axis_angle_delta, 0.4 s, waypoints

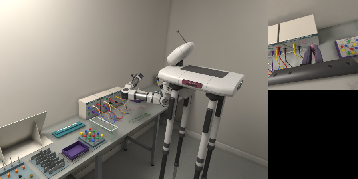R 833 -243 221, 67 -1 -74, -2 -100 0, 11. Base. Camera -394 1360 966, 54 -76 -35, -80 -60 6

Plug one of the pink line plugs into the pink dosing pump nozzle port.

position: 0.8 0.7 -12.1; rotation: 0.00 1.00 -0.03 2.3; gripper: 0.0
